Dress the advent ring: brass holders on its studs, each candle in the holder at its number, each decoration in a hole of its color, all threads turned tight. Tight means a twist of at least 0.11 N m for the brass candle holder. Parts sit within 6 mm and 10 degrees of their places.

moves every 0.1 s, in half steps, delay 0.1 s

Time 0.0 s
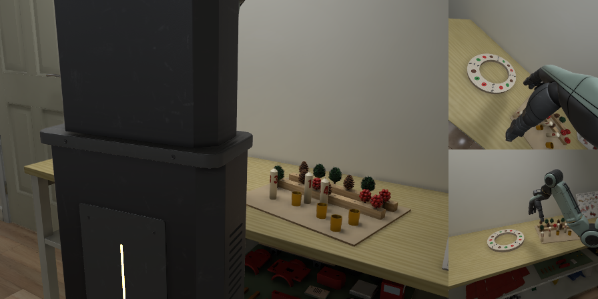C515 R482555567500600500541500591116t519487648i527625649m505626650r484626645e485565486

hold
B500500502
B499500507
B499500515
B499500522
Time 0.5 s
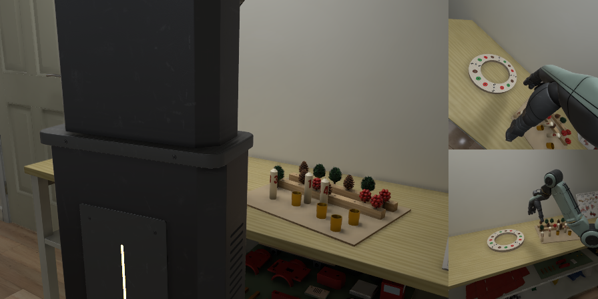C515 R477555567500600500538500592116t519487648i527625649m505626650r484626645e483565485

R498500500 B498500529
B497500535
B497500541
R498498498 B497500547
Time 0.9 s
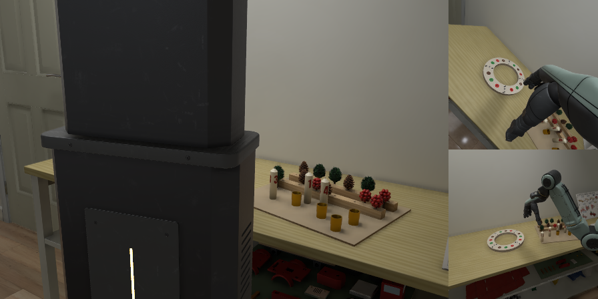C515 R463555564500600500529500596116t519487648i527625649m505626650r484626645e476565484

R498500500 B496500552
B496500556
B496500559
B496500563
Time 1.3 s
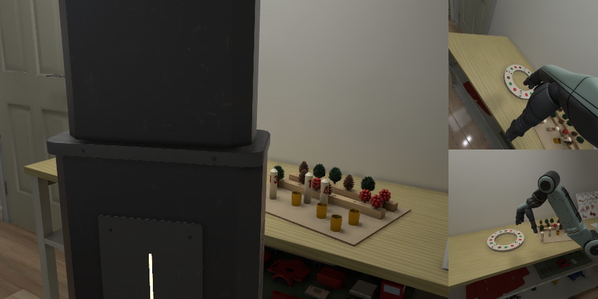C515 R438555557500600500513500599116t519487648i527625649m505626650r484626645e464565479

B495500565
B495500567
B495500568
B495500568
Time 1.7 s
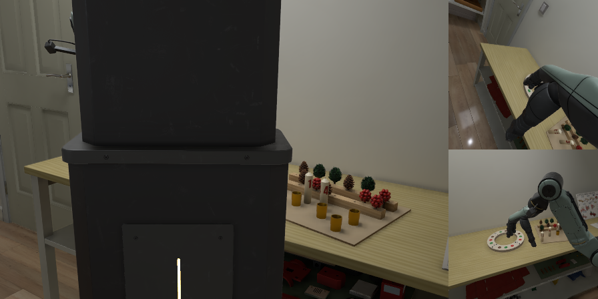C515 R410555542500600500492500600116t519487648i527625649m505626650r484626645e452565471

B495500567
B495500565
B495500563
B496500560
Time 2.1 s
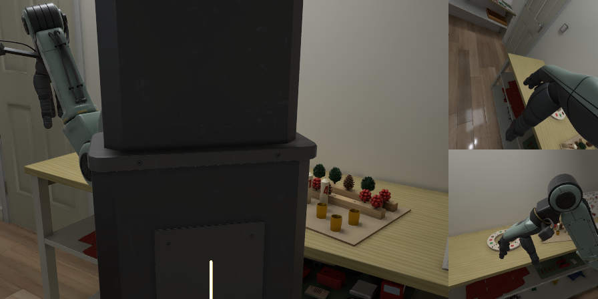C515 R386555522500600500473500596116t519487648i527625649m505626650r484626645e441565461

B496500557
B496500552
B496500547
B497500542
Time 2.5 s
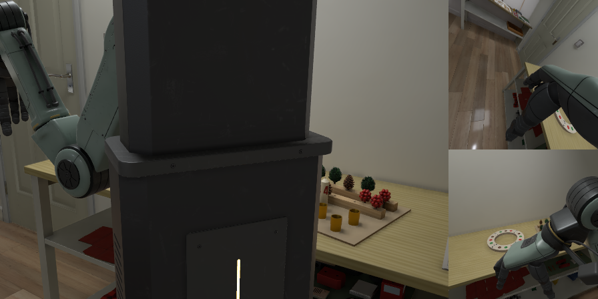C515 R370555502500600500458500591116t519487648i527625649m505626650r484626645e434565452

B498500536
B498500529
B498500522
B499500516
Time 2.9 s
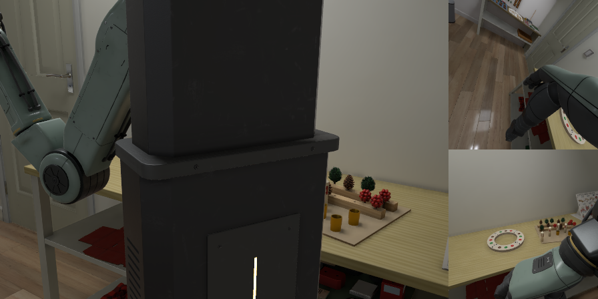C515 R362556490500600500449500586116t519487648i527625649m505626650r484626645e431565446

R504498503 B499500509
B501500504
B508500506
B517500514
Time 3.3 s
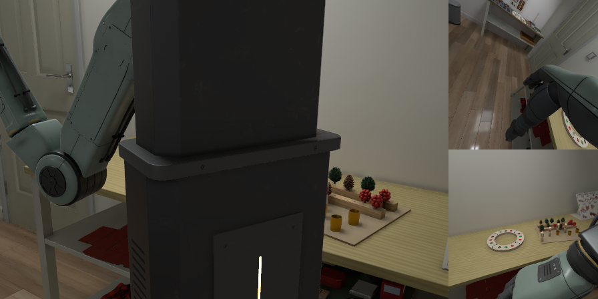C515 R361555488500600500447499585116t519487648i527625649m505626650r484626645e430565445

B526500522
R493504503 B534501529
B542501536
B548502541
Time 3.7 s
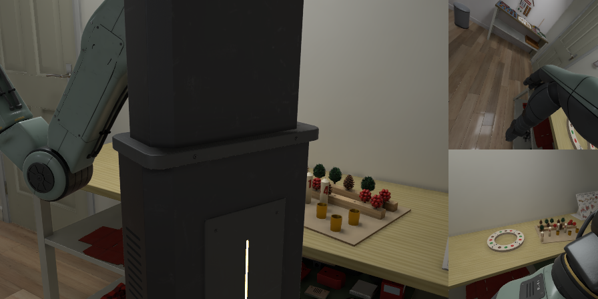C515 R346555489500600500440500580116t519487648i527625649m505626650r484626645e419565452

R500500500 B553502546
R498502500 B557502549
B560503551
B561503553
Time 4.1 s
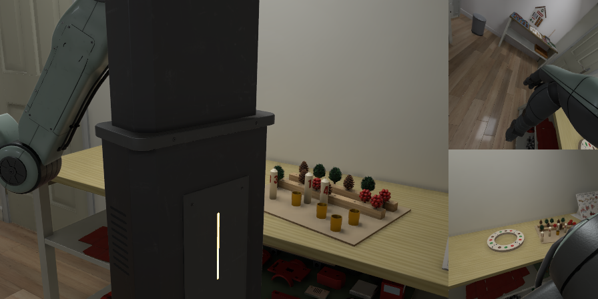C515 R321555487500600500429500570116t519487648i527625649m505626650r484626645e399565461

B560503552
B557503550
B554502547
B550502542
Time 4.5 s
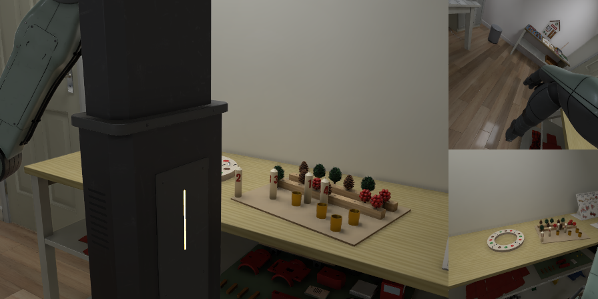C515 R296556481500600500419500558116t519487648i527625649m505626650r484626645e377565468

B543502538
B536501532
B528501523
B520501517
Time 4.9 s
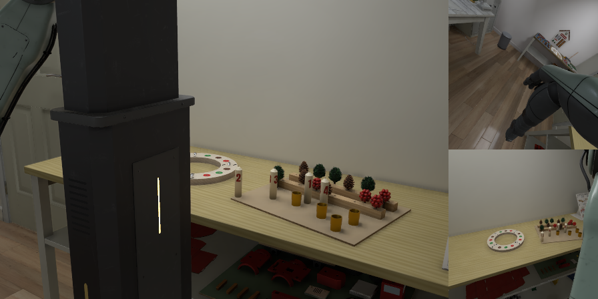C515 R280556475500600500413500550116t519487648i527625649m505626650r484626645e362565470

R504496503 B510500509
B503500501
R504498499 B500500496
B501500491
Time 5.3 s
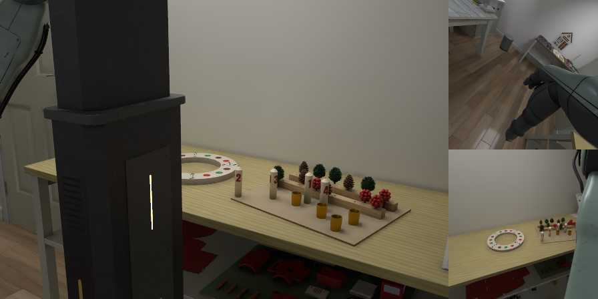C515 R278555475500600500413500549116t519487648i527625649m505626650r484626645e360565471

B501500485
B502500478
R499500504 B503500473
B504500468
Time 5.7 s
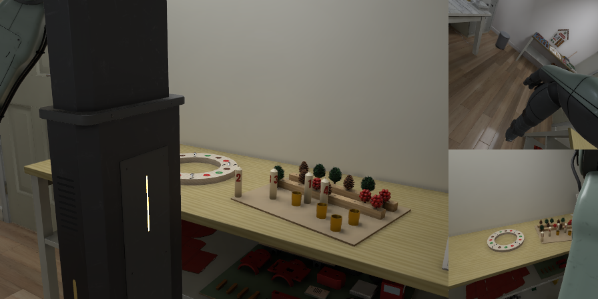C515 R278555485500600500416500554116t519487648i527625649m505626650r484626645e359565475

B504500463
B504500458
B505500454
B505500451
